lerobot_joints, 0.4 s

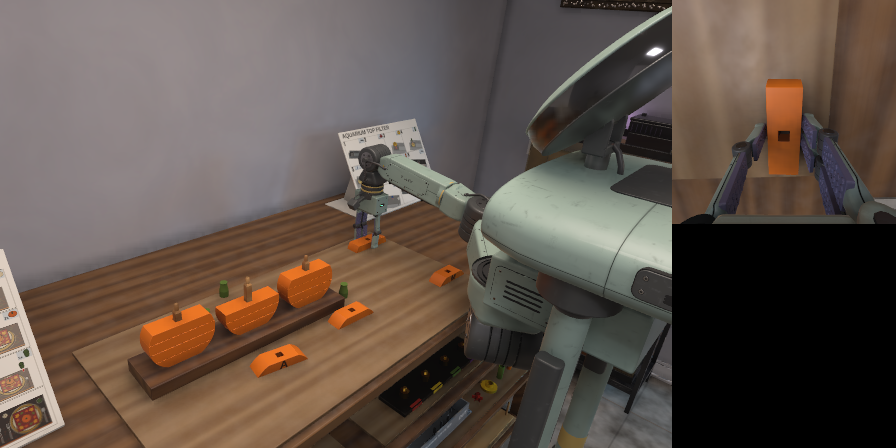R joints 60 96 -83 61 -88 99 -87, 791 -320 29, 0 0 -100, 100 -3 0, 44. Torso joints 589. Base. Camera -35 686 654, 63 -66 -41, -71 -71 6
{"j1.pos": 59.9, "j2.pos": 96.1, "j3.pos": -83.4, "j4.pos": 60.5, "j5.pos": -87.9, "j6.pos": 98.8, "j7.pos": -87.1, "grip.pos": 37, "t1.pos": 588.9, "forward.pos": 0.0, "left.pos": 0.0, "turn_left.pos": 0.0}

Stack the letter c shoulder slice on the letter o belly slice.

{"j1.pos": 59.9, "j2.pos": 96.1, "j3.pos": -83.4, "j4.pos": 60.5, "j5.pos": -87.9, "j6.pos": 98.8, "j7.pos": -87.1, "grip.pos": 23, "t1.pos": 588.9, "forward.pos": 0.0, "left.pos": 0.0, "turn_left.pos": 0.0}
